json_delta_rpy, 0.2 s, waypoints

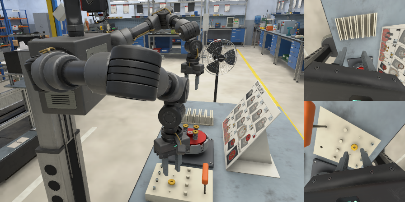R 453 -251 90, 0 0 -100, -82 -57 0, 36. L 520 276 223, 0 0 -100, 90 -43 0, 46. Base. Camera 493 -869 575, -15 92 -36, 99 15 -2

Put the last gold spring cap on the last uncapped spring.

{"right": {"position": {"x": 0.4, "y": -0.6, "z": -18.0}, "rotation": {"roll": 0.0, "pitch": -0.1, "yaw": 0.0}}, "left": {"position": {"x": -0.2, "y": 1.0, "z": -0.4}}}
